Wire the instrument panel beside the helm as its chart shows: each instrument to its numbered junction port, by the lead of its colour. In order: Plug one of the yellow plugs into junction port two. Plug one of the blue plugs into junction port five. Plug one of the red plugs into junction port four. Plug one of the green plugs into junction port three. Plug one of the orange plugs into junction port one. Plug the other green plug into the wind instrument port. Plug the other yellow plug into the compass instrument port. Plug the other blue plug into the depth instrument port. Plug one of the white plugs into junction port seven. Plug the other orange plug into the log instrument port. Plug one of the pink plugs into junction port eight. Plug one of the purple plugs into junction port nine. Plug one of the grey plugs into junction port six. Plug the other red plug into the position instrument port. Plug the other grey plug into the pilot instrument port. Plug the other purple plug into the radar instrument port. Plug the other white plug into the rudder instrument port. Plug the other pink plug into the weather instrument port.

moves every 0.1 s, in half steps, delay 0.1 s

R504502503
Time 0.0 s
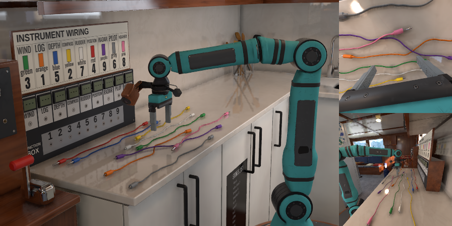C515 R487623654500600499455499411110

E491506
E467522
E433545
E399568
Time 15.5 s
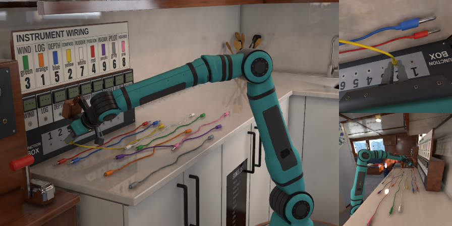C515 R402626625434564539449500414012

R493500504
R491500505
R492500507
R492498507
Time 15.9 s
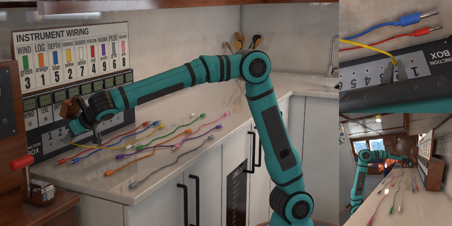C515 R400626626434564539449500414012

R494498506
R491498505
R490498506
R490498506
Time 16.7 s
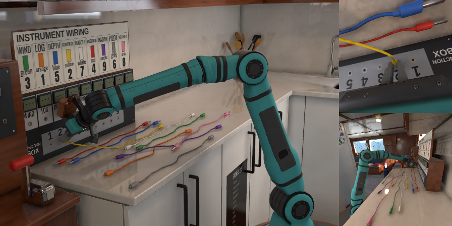C515 R398626627434564539449500414012

R500500500
R503500498501500502515
R503500498501500502511
hold
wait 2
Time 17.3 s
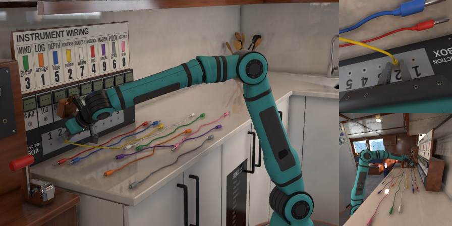C515 R397626628434564539449500414023

hold
hold
R514492492
R525482487500498500500
R537474480500494500500
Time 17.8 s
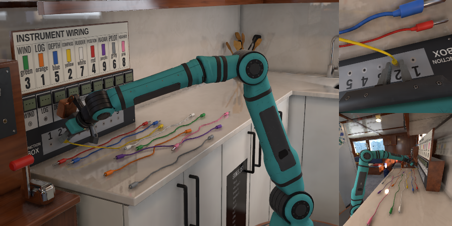C515 R398626627434564539449500414023

R542472480500488500500
R536478482500476500500
R526484485500466500500
R519490488500456500500
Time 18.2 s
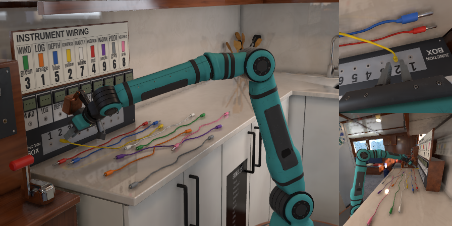C515 R404622624431564535455500411023

R515494489500454500500
R516496490500452500500
R516496489500454500500
R516496491500454500500
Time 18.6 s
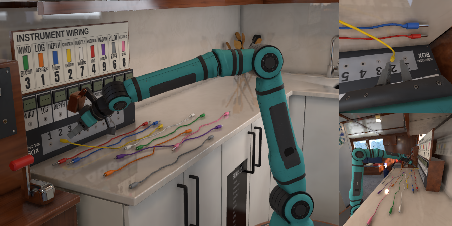C515 R406620622425564515480500402023

R517496488500454500500
R517498489500452500500
R518498490500452500500
R517496491500452500500
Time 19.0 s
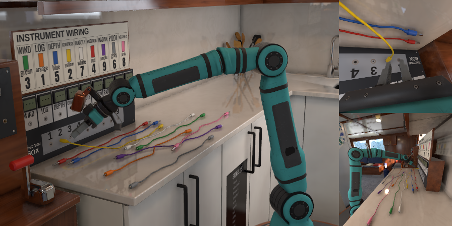C515 R408620621423564494508500400023

R516496490498454500500
R517496489498452500500
R518498489500452500500
R517498489500452500500
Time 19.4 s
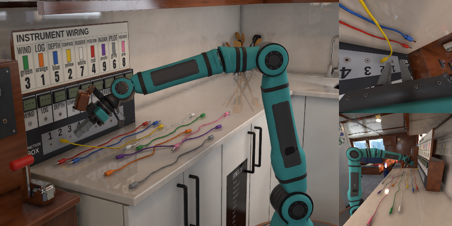C515 R411619620428564473535500406023

R518498489500452500500
R519498490500452500500
R520500491500452500500
R519500492500454500500
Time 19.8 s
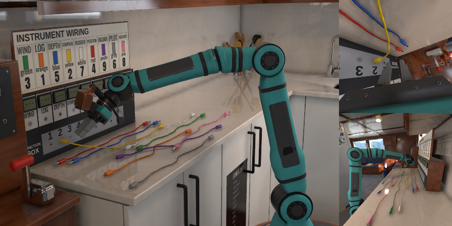C515 R414619619439564454561500420023

R517502493498456499500
R517502494500460497500
R519502494502466499500
R519502495502474499500
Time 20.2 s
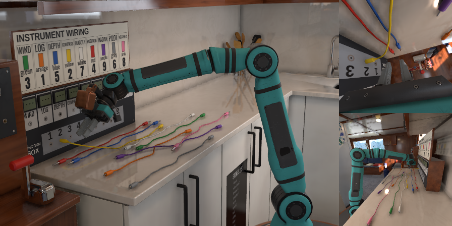C515 R416619618453564439579500439023

R518504495500482500500
R514502496
hold
hold
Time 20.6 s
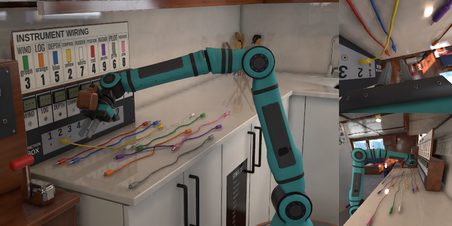C515 R419620617461564434586500450023

R503500498
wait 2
R498508492
R494518485
R488532475
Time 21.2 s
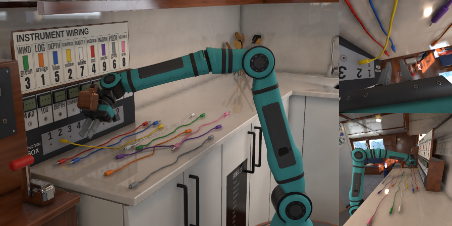C515 R419620617462564434587500450023

R482540469
R478548462
R477556460
R481556463
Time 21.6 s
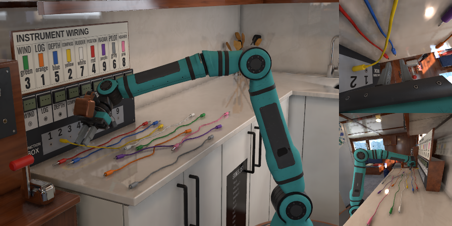C515 R416627612462564434587500450023

R487550473
R493538483500500500500
R497528490
R501516495
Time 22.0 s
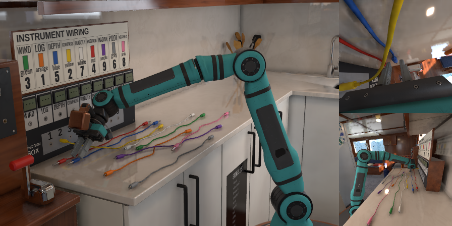C515 R412636607462564434587500450023

hold
hold
R502498499500500500477
hold
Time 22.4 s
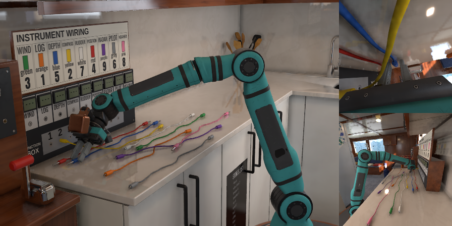C515 R412638606462564434587500450023

hold
hold
hold
hold
hold
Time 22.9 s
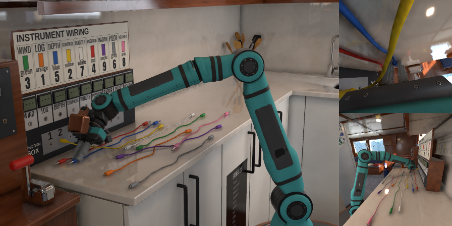C515 R412638606462565434587500450012

hold
hold
R502498499
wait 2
R505484501
R506468503
R507444508500504500500
R507432508500510500500
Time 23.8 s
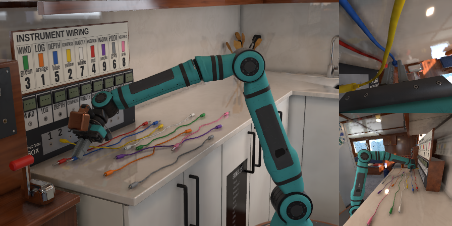C515 R412635607462565434587500450012

R508426509500522500500
R509434511500534500500
R513448520500542500500
R518466529501546502500
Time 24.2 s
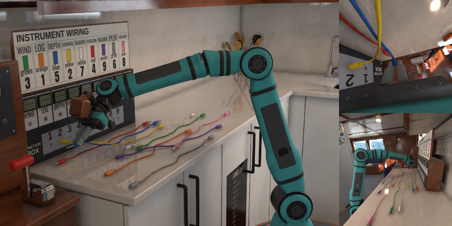C515 R413623609453565440579499438012

R522482539501546502500
R526490541501546501500
R526496543500546500500
R528498542500546500500
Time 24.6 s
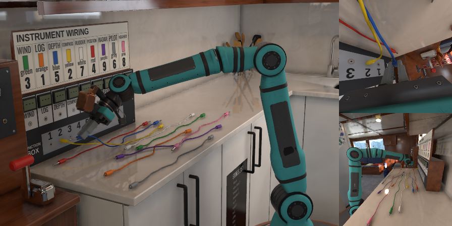C515 R417620615438564455559499419012

R527498542500546500500
R527498541502546501500
R528500543503546499500
R528500542503548499500
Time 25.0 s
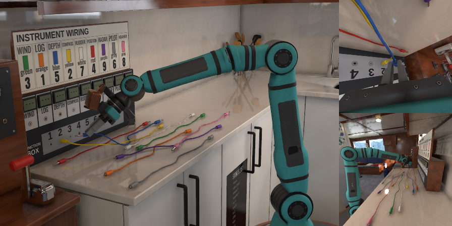C515 R421619623428564473534499406012

R528502543503548499500
R529500540502548500500
R529502542500546500500
R528502541500546500500
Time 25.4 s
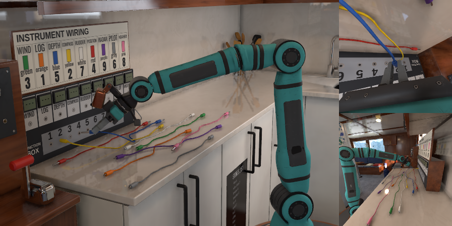C515 R425620631424564495507500400012

R529500541500546500500
R527502541502548500500
R528504543502548500500
R526506546502548500500
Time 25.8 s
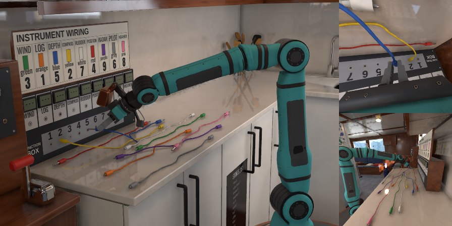C515 R430619639425564515479499402012

R521512552502546500500
R513518559502542499500
R490530556499532498500
R471536547499520498500
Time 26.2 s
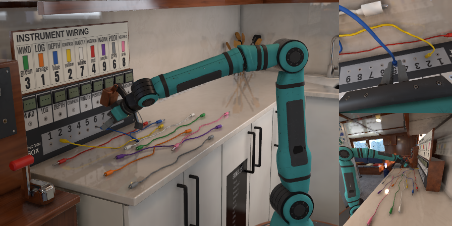C515 R432621648431564535455500411012

R463532533
R469522522
R481508511
hold
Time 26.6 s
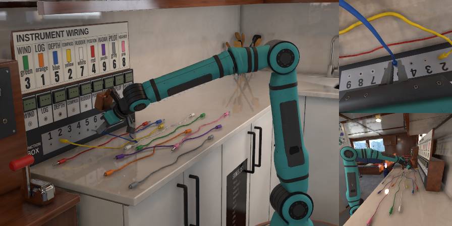C515 R426626654434565539449500414012

hold
R503500498
hold
hold
hold
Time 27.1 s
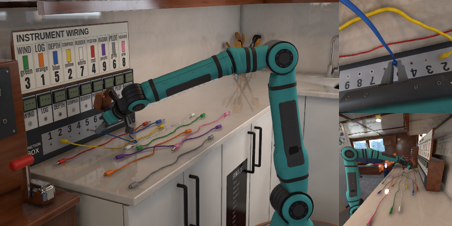C515 R425627655434565539449500414012

hold
R504502495
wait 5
R502500499
R497500502501500502500
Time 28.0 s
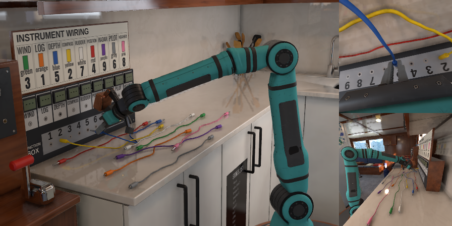C515 R426627654434565539449500414012

R494500506502500503500
R492500507
R494500506502500503500
R493500504
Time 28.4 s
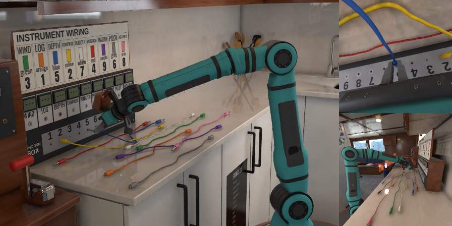C515 R424627656433563539449500414012

R493500504
R491500505
R491500505
R491500505
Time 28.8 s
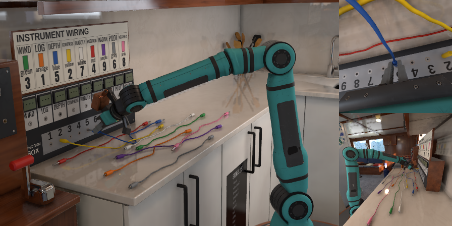C515 R422627657433563539449500414012

R491500505
R491500505
R491498505
R491498505
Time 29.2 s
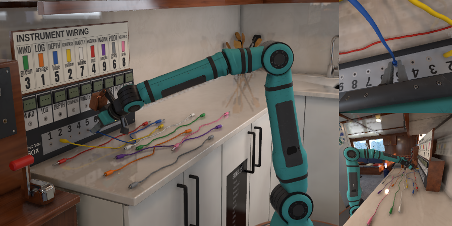C515 R420627658433563539449500414012

R490498506
R490500506
R490500506
R488500507
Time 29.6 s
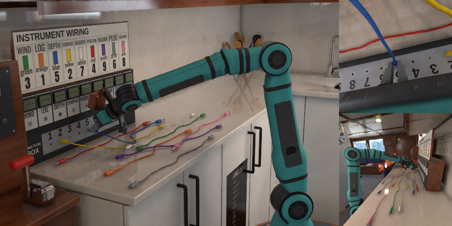C515 R419627659433563539449500414012

R486500508
R486500508
R488500507
hold
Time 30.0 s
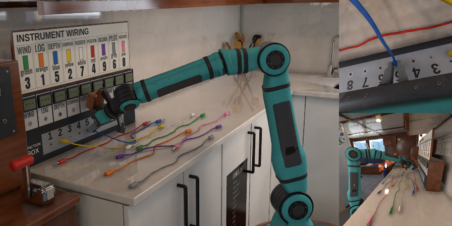C515 R417627660433563539449500414012

hold
hold
R500500500
R503500498501500502514
R503500498501500502511
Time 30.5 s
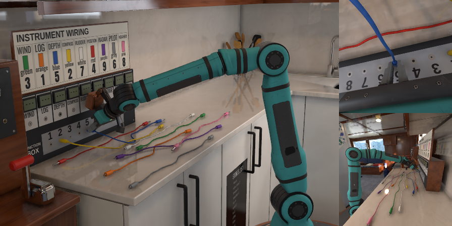C515 R417627660433563539449500414013

hold
hold
hold
hold
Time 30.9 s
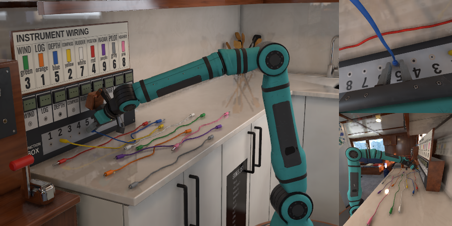C515 R416627660433563539449500414023

hold
R514490492
R522480482500500500515
R534468466500498500500
R536462451500494500500
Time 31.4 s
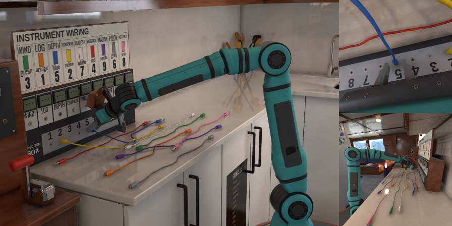C515 R419625659433563539449500414038

R529464434500482500500
R518470423502470499500
R504480418502460499500
R492492422499456498500
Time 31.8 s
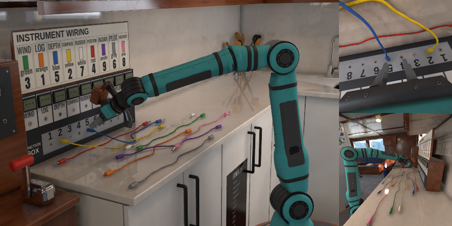C515 R423619647429563531460500408038

R483500425499454498500
R480502427499454498500
R479502425500454500500
R478504425498454500500
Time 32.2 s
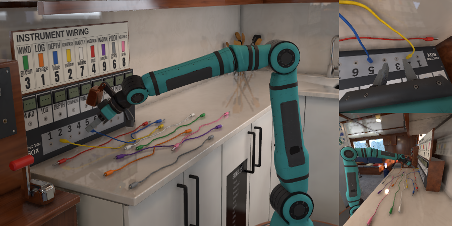C515 R420618635424564512486501401038

R478504426498454500500
R479506427498454500500
R480508429500454500500
R480512432500456500500
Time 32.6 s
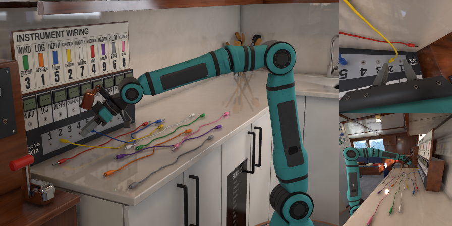C515 R415619622424564490513501401038

R482522438500462500500
R484530445500470500500
R491534460498480499500
R496534475
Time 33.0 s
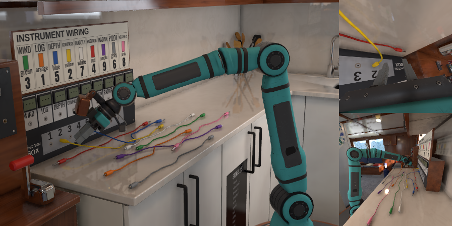C515 R412623612428564474534501406038

R500524489498496499500
R502510494500498500500
hold
hold
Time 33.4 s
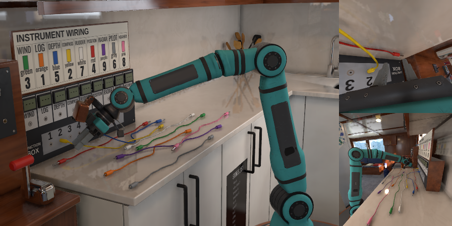C515 R411627610429564471537500407038

R503500499
R501500498
R491506494
R481512488
R466524482
R457532478
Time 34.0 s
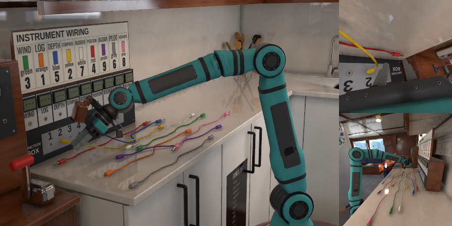C515 R410628609429564471537500407038

R455538478
R461538480
R474532485
R487526490
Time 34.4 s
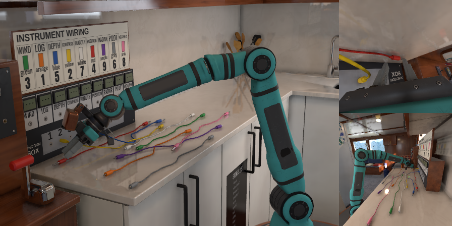C515 R402634606429564471537500407038

R496514494
R501506498
hold
R503500499500502500462
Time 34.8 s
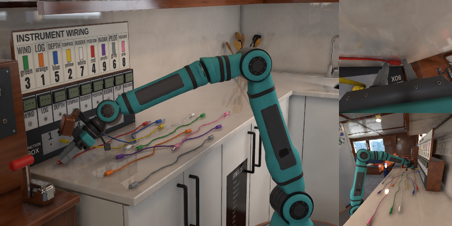C515 R400637605429564471538500407038

hold
hold
hold
hold
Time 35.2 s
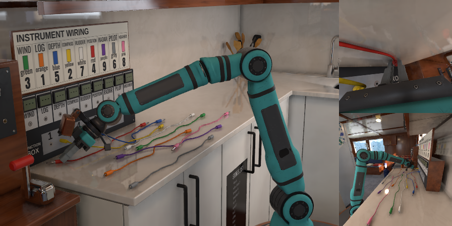C515 R400637605429564472537500407013

hold
R506486500
R512470503
R521446513500504500500
R530434523500510500500
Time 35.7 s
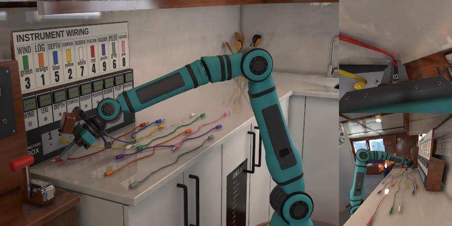C515 R401635605429564472537500407013

R539436532500522500500
R543446539502534501500
R546458545502544501500
R547468548502548501500
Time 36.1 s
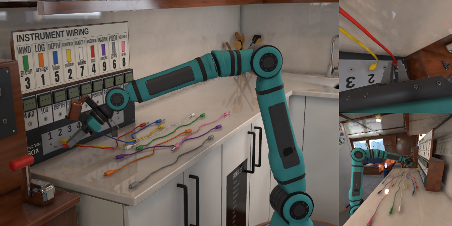C515 R407624612425564482524500403013

R549476551500548498500
R550480551500548500500
R551486553502548498500
R551490553502550500500
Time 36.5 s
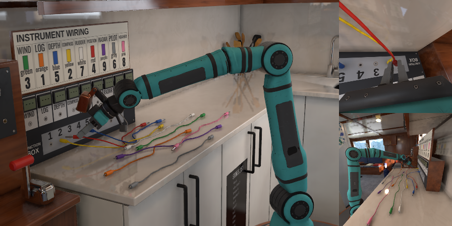C515 R415620621423564503495500400013

R553496554502550500500
R551504553502548500500
R547510559502546500500
R535518565501544497500
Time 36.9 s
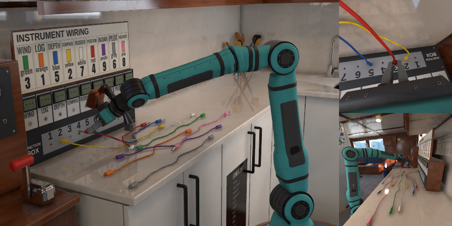C515 R423619631427564525467500406013

R506532560499532498500
R477540550501520497500
R462536536
R467522523
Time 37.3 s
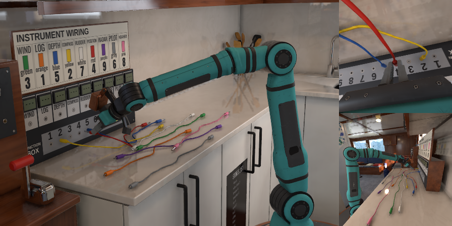C515 R423624641434565538451500413013

R482510513
hold
hold
R502500496
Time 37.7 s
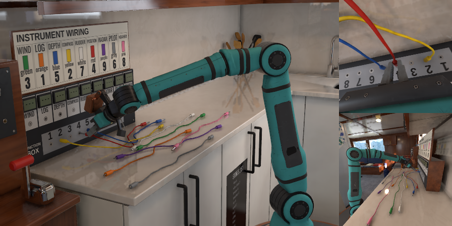C515 R419626644434565539450501413013

hold
hold
hold
hold
